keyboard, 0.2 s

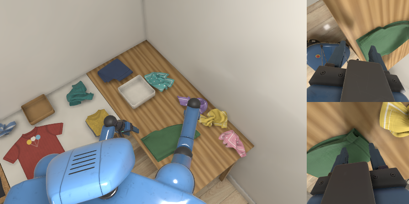R 165 1505 762, -3 100 -1, 100 3 3, 54. L -202 1486 692, 46 88 11, 89 -46 -1, 60. Base. Camera 2378, -4 85 52, 100 5 0

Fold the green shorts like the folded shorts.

R> d4 f4 s4 q7 j1 L> a8 f2 s4 q6 l5
